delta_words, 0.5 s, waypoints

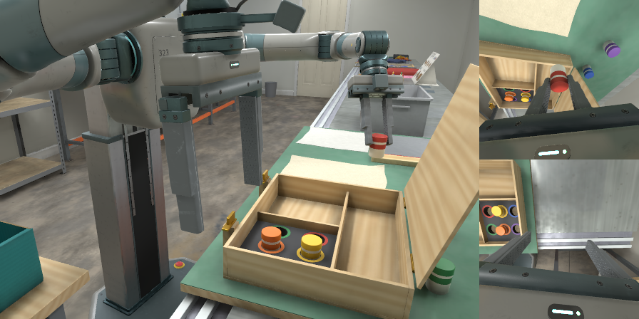R -15 190 391, 7 100 -4, -49 0 -87, 128. L 352 265 868, 1 87 -49, 100 0 1, 39. Base. Camera 447, 0 35 94, 100 -1 0

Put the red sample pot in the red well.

R near 1 L left 140 up 23 near 134 cw 14 close 3 B500500500
